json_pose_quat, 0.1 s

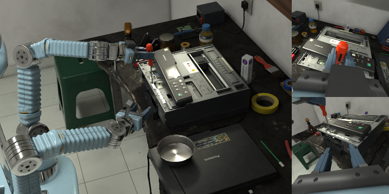R 510 3 164, 57 79 -24, 81 -59 0, 48. L 588 211 272, 90 23 -37, 24 -97 -2, 24. Camera 339 -1365 1298, 11 78 -62, 98 -19 -7
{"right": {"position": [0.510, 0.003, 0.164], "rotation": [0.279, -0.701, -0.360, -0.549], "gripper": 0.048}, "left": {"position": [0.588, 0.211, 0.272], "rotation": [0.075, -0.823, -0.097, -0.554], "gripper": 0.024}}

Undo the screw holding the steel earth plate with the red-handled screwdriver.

{"right": {"position": [0.511, 0.004, 0.164], "rotation": [0.279, -0.701, -0.360, -0.548]}, "left": {"position": [0.589, 0.211, 0.265], "rotation": [0.155, -0.801, -0.232, -0.529], "gripper": 0.000}}
